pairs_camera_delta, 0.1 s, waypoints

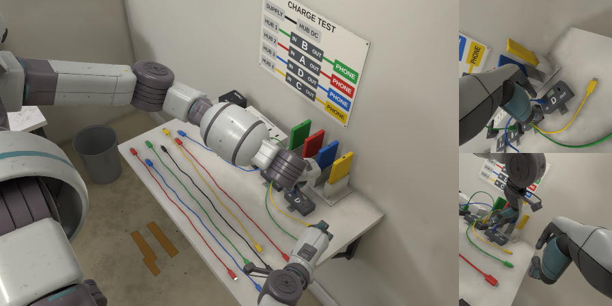R 230 248 1113, 36 23 90, 51 -86 2, 10, tips 24 37 133, 26 80 135, 9 55 92. L 202 98 1305, -22 42 88, -81 43 -40, 19, tips 21 -31 153, 22 -86 155, 9 -54 93. Base. Camera 1882, 0 -69 -73

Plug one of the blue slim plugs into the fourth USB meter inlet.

R: position x=+0 y=+1 z=+1 rotation rx=+0.0 ry=-0.3 rz=-0.2 grip=+1 thumb thumb_x=+0 thumb_y=+0 thumb_z=+0 index index_x=+0 index_y=+1 index_z=+0 middle middle_x=+0 middle_y=+0 middle_z=+0 | L: rotation rx=+0.1 ry=+0.4 rz=+0.6 grip=-1 thumb thumb_x=-1 thumb_y=+0 thumb_z=-1 index index_x=+0 index_y=+1 index_z=+0 middle middle_x=-1 middle_y=+0 middle_z=+0 | base forward=+0 left=+0 turn_left=+0.0
